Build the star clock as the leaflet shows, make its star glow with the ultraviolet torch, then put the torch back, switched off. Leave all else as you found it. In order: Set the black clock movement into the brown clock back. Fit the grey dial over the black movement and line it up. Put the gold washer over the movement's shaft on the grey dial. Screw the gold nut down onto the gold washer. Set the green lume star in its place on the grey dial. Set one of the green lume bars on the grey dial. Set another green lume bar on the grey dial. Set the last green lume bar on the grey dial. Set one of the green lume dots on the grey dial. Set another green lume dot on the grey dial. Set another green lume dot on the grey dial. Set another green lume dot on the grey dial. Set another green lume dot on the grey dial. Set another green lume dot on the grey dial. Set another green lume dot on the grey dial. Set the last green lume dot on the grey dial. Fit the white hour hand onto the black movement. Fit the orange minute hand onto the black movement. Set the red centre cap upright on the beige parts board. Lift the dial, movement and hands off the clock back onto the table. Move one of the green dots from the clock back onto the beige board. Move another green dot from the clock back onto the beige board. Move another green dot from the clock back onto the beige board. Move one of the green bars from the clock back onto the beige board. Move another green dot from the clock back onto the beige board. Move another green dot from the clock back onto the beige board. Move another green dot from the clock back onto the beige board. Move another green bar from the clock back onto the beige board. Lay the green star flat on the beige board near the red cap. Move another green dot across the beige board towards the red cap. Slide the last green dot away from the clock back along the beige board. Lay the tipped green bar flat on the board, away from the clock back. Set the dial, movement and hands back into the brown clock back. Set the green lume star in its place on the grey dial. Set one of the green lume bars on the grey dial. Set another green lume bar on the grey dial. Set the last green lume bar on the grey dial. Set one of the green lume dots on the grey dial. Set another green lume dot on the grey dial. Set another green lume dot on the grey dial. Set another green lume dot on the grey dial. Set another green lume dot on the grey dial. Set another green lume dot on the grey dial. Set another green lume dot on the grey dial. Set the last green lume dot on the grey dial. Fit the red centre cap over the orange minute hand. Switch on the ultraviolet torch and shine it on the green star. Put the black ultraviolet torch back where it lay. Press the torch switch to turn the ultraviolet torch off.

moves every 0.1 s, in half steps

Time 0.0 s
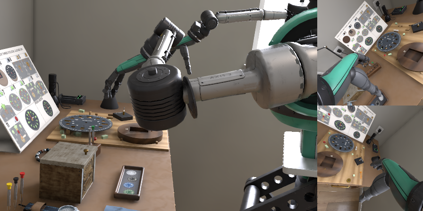C514 R522548574501600500407501536096t515488623i521606624m504606625r487607622l472604602e629486570 L486558488500600500594500465096t515512623i521394624m504394625r487393622l472396602e505534397

hold
Rm500498500
Ri498500500m500481499r500489501l500498501
Ri496500500m500456485r500458494l502476507
Ri495500500m502445462r502437467l506446496
Rm502459456r503449447l507439468
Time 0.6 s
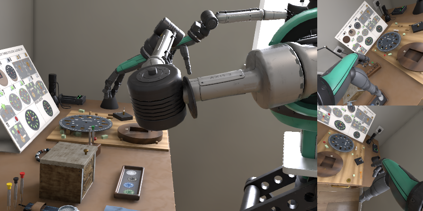C514 R522548574501600500407501536076t515488623i517605624m505553600r488551603l476563606e629486570 L486558488500600500594500465096t515512623i521394624m504394625r487393622l472396602e505534397

Ri498500500m502482469r502476456l505461455
Rl501489465
Rm500499493r500500496l500501484
Rr500500498l500501494
Rr500501496l501500497 Lm500502500
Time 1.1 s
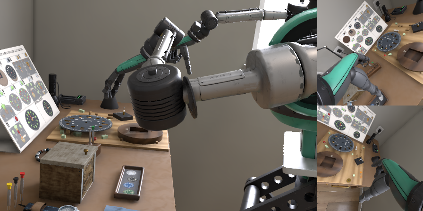C514 R522548574501600500407501536072t515488623i516605624m506544575r490539569l478539561e629486570 L486558488500600500594500465096t515512623i521394624m504394625r487393622l472396602e505534397

Li498500500m500519499r500511501l500502501
Rr500500498 Li496500500m500544485r500542494l502524507
Rr500500499 Li495500500m501555462r502564467l506554496
Lm502541456r503551448l507561468
Li498500500m502518469r502524457l504538454
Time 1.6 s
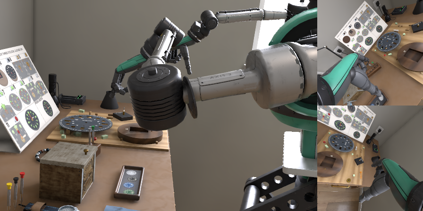C514 R522548574501600500407501536072t515488623i516605624m506543575r490540566l479539560e629486570 L486558488500600500594500465072t515512623i516396624m505454585r490460581l478458587e505534397

Lm501504487l502511463
Lm500501493l500500484
Lr500499495l501500494
R500492500 L500492500l500500498e507508504
R503476499e506502506 L501476498e519516512
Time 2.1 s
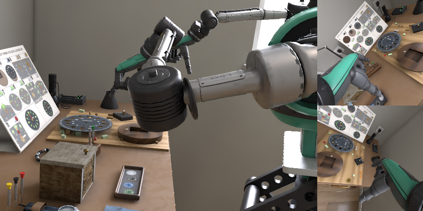C514 R522547574501600500407501536072t515488623i516605624m506543575r490540566l479539560e629486570 L486557488500600500594500465072t515512623i515394624m506457575r490460567l479461560e505535398

R503456499e509494508 L503458499e527512517
R503448499e505476503 L503448499r500500499e532504520
R502448501502500501500e501456498 L503448499e534498521
R500456500e499452497 L500458500e535496519
R498470499500500500500e497450498 L498472499e535498515
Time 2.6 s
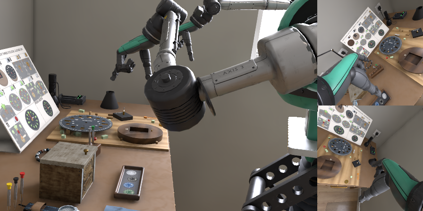C514 R522534573500600501407500536072t515488623i516605624m506543575r490540566l479539560e630479571 L486545488500600500594500465072t515512623i515394624m506457575r490460566l478461560e513536403

Re496468500 L497488501e533512516
R499500502 Le521516511
L500504500
hold
L500498500
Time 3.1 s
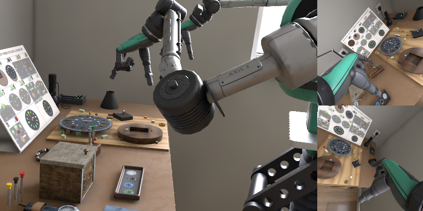C514 R522534574500600500407500536072t515488623i516605624m506543575r490540566l479539560e629475571 L486544488500600500594500465072t515512623i515394624m506457575r490460566l478461560e517538405

R502498497t500502500i500499500 L501496498t500498500i500501500
R511504479500498500500t500507502i500493502 L503482476500508500500t500493502i500507502
R522514453500494500500t500512501i500489501 L504466448500518500500t500488501i500511501
R532532433500488500500t500515501i500485501 L505460416500532500500t500485501i500515501
R538548423500484500500i500488500 L509464395501546498500i500512500
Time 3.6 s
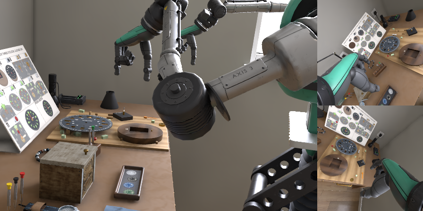C514 R527539564500600500405500531050t515502625i516591625m506543575r490540566l479539560e633480571 L487538476499600500586500450050t515498625i516409625m506457575r490460566l478461560e517537396

R539560418500482500500t500510500i500488500e527562505 L508470385501554498500t500490500i500512500
R537564417500480500500t500511500i500488500e520524498 L507476382500554500500t500488500i500512500
R537568422498480499500t500512500i500488500 L507480382500554500500t500488500i500512500
R535570428498482499500t500510500i500488500 L508486380501556498500t500490500i500512500
R526562446500486500500t500509500i500488500 L508490380499556497500t500491500i500512500
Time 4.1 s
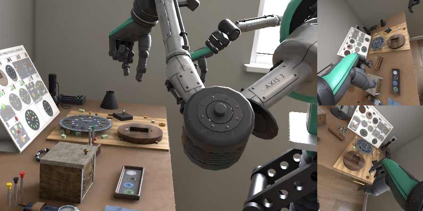C514 R537556544500600500401500514026t515517625i516573626m506543575r490540566l479539560e638487572 L489533446499600500552501415026t515482625i516427626m506457575r490460566l478461560e525536365

R518548464500490500500t500509500i500495500 L509496383499554497500t500492500i500505500
R509528482498494499500t500510500i499495500 L508506406501546498500t500492500i499505500
Rt500505498i500492498m500500499l500500499 L504516437500534500500t500494498i500509498m500500499r500500499l501500499
Rt500501500i500498500m501500500 L501514468498518499500t500499500i500501500m501500500r500500499l501500500
Rt500503499i500497499 L500506488t500497499i500503499
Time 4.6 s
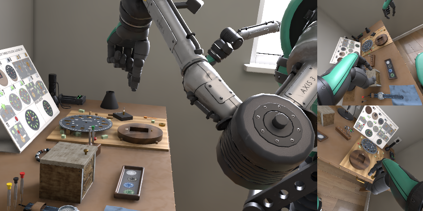C514 R538561540500600500401500511013t515526624i516565625m506543574r490540566l479539559e637490572 L491535428499600500525501403013t515474624i516435625m506457574r490460566l479461559e537534350

Rt501514497i501489497m500500498r500501498l500500498 L499502497t501488498i501509498m500500498r500500498l500499498
Rt500502500i499500500m499500500r500501500l500500501 Lt500501500i500499500m499500500r500500501l500500501
Rt500504499i500496499m499500499r500500499l501500500 Lt499502501i499496501r500500501l500500501
Rt499494502i499507502m500500501r500500501l500500501 Lm500500501 B502495505
B506485514
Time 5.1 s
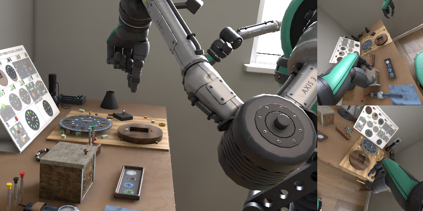C514 R537561540500600500400500510006t515531624i516562625m506543574r490540565l479539559e637490573 L491535427500600500526500403012t515473624i515434625m506457574r490460566l479461560e537534351

B512473526
B518463537
Rt500499500 B522453546
B526446553
B528443557
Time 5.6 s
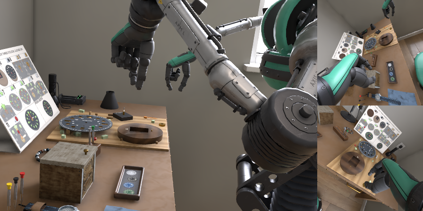C514 R521561555500600500400500494010t515529624i515565625m506543574r490540566l478539559e617490599 L493535436500600500540500408012t515473625i515434625m506457574r490460566l479461560e549534364

B529442559
B527443557
B525447553
B522454546
R502498497 B518463537
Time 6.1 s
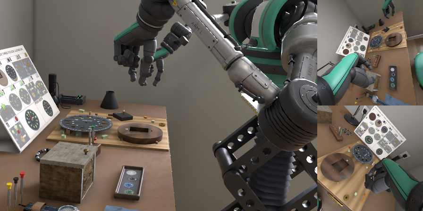C514 R498562567501600499403501476010t515528624i515565625m506543574r490540566l478539559e583490628 L493535445500600500557500418012t515473625i515434625m506457574r490460566l479461560e562534386

L501500494 B512475525
B506487513
hold
hold
hold
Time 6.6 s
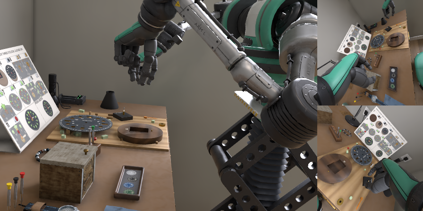C514 R494561568501600500404501472010t515528624i515565625m506543574r490540566l478539559e574489635 L493535445500600500560500420012t515473625i515434625m506457574r490460566l479461560e565534391

hold
hold
hold
hold
hold
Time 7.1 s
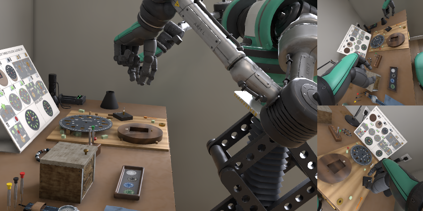C514 R494561568501600500404501472010t515528624i515565625m506543574r490540566l478539559e574489635 L493535446500600500559500420012t515473625i515434625m506457574r490460566l479461560e564534391

hold
hold
R488508512500482500500
R476514520500462500500
R472522523500448500500e491508499
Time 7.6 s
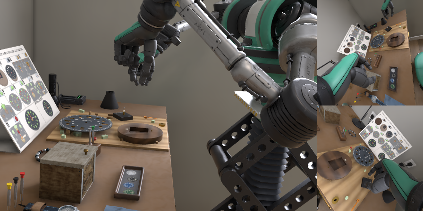C514 R491563571501600500410501456010t515528624i515565625m506543574r490540566l478539559e574489635 L493535446500600500559500420012t515473625i515434625m506457574r490460566l479461560e565534391

R473526521499440502500e492556505
R472530523501436503500e502626501
R471534524501428503500e495670485
R474544524500418500500
R470548522500408500500
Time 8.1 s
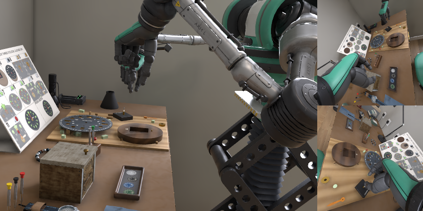C514 R484573577501600500454500411011t515528624i515565625m506543574r490540566l478539559e571519632 L493535446500600500559500420012t515473625i515434625m506457574r490460566l479461560e565534391

R467552519501402503500
R467556519501398503500
R470556522502398501500e395534435
R477548519502412501500
R486536515503436502500
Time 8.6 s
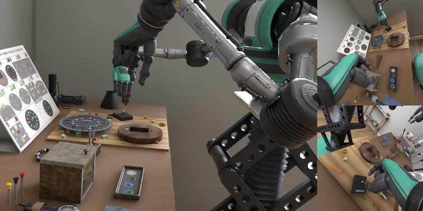C514 R477587581501600498536498407011t515528624i515565625m506543574r490540566l478539559e547535615 L492535446500600500559500420012t515473625i515434625m506457574r490460566l479461560e564534391

R495522509503462502500
R499508506503484502500
R501502503
hold
hold
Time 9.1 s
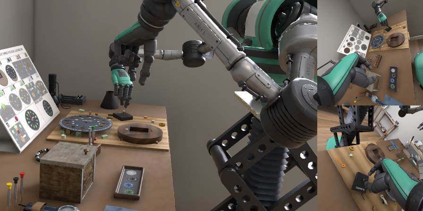C514 R476589582500600500546500411011t515528624i515565625m506543574r490540566l478539559e542535612 L493535446500600500559500420012t515473625i515434625m506457574r490460566l479461560e564534391

hold
R501516503
R501532503
R502538501
R500530500
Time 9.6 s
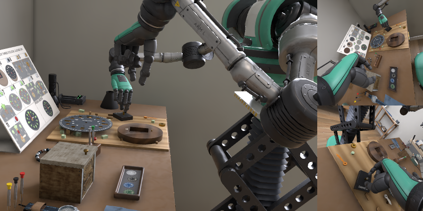C514 R476595583500600500546500411011t515528624i515565625m506543574r490540566l478539559e542537611 L493535446500600500559500420012t515473625i515434625m506457574r490460566l479461560e564534391

R500520500
hold
hold
R500500500
hold
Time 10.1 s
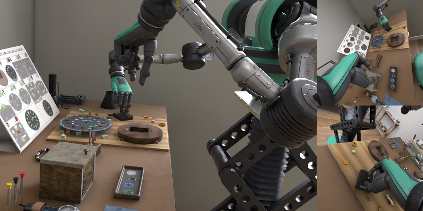C514 R476596583500600500546500411011t515528624i515565625m506543574r490540566l478539559e542537610 L493535446500600500559500420012t515473625i515434625m506457574r490460566l479461560e564534391

hold
R500500500t500503500i500498500
Rt500505500i500496500
Rt500505500i500495500
Rt500505500i500495500
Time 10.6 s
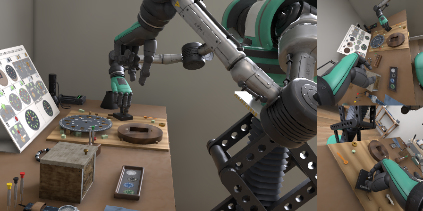C514 R476597583500600500546500411004t515533624i515561625m506543574r490540566l478539559e542537610 L493535446500600500559500420012t515473625i515434625m506457574r490460566l479461560e564534391

Rt500505500i500495500
Rt500504500i500495500
Rt500505500i501495500
Rt500503500i500498500
R500496500t501505498i501495498
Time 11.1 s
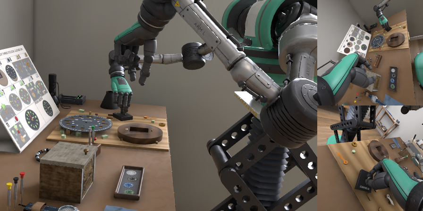C514 R476596583500600500546500411000t515537625i516557626m506543574r490540566l478539559e542537610 L493535446500600500559500420012t515473625i515434625m506457574r490460566l479461560e564534391

R502490497500498500500t501509496i502490496m500500497r500500497l501501498
R511470474500488500500t501513495i502486495
R524452446500474500500i502488495m500500497r500500497l501501497
R535452416501456498500i502488495m500500497r500500497
R543462393501444498500m500500497l500500498e471496478
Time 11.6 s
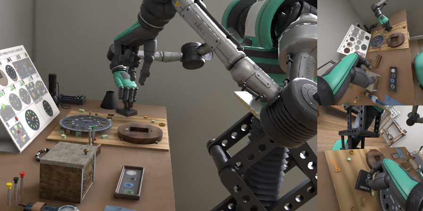C514 R482588570500600500565500424000t515538624i516555625m506544570r490541562l479540556e542537610 L493535446500600500559500420012t515473625i515434625m506457574r490460566l479461560e564534391

R546474380501436498500m500500497r500500497l500500498e460488470
R549484380501434498500e450478467
R549498380501434498500t502513496m500500497r500501497l500501498e443478455
R547508386501438498500e445484445
R535520413499450497500m500500497r500501497l500501498e455490447
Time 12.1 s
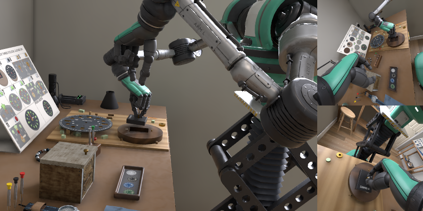C514 R494587539500600502596500472000t515538624i516555625m506544566r490541558l478541553e529533599 L493535446500600500559500420012t515473625i515434625m506457574r490460566l479461560e564534391

R521526447498464499500e469490462
R509518477498482499500t502512496i502488496m500501498r500501498l500501498
hold
R502500501
hold
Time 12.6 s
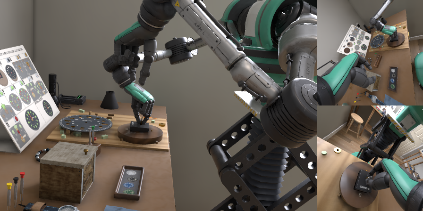C514 R496590535501600501599499483000t515538624i516555625m507545564r490542556l478542551e525532594 L493535446500600500559500420012t515473625i515434625m506457574r490460566l479461560e564534391

hold
R500502500498502499500
R499504502497506498500
R498504503
R499504502
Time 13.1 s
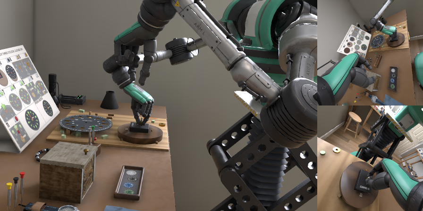C514 R496591535502600500598498481000t515538624i516555625m507545564r490542556l478542551e526532594 L493535446500600500559500420012t515473625i515434625m506457574r490460566l479461560e564534391

R500504500
R501504498
R500502500
R500502500
R500502500
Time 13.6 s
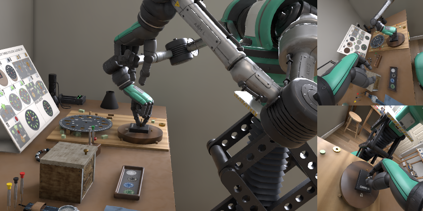C514 R496592535502600500598498481000t515538624i516555625m507545564r490542556l478542551e526533594 L493535446500600500559500420012t515473625i515434625m506457574r490460566l479461560e564534391

hold
hold
hold
R500500500498500499500
R499504502496500500500
